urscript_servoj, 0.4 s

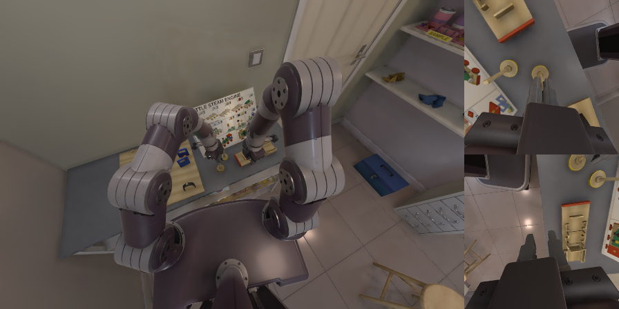R joints -4 15 17 128 -1 20 -103, 342 -171 203, 1 -1 -100, 95 31 0, 24. L joints -24 39 29 83 26 32 -114, 424 -26 111, -10 -21 -97, -91 42 1, 6. Torso joints 796. Base. Camera 10 -14 837, 51 -10 -85, -19 -98 0
servoj([-0.0720, 0.2558, 0.3038, 2.2307, -0.0188, 0.3442, -1.7949]) # right
rq_move(191) # right
servoj([-0.4114, 0.6790, 0.5102, 1.4500, 0.4478, 0.5601, -1.9830]) # left
rq_move(239) # left
set_torso([0.796])
set_base([0.000, 0.000, 0.0000])

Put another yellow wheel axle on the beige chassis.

servoj([-0.0721, 0.2546, 0.3039, 2.2319, -0.0189, 0.3437, -1.7948]) # right
servoj([-0.4108, 0.6708, 0.5136, 1.4581, 0.4502, 0.5575, -1.9860]) # left
rq_move(255) # left
set_base([0.000, 0.000, -0.0002])
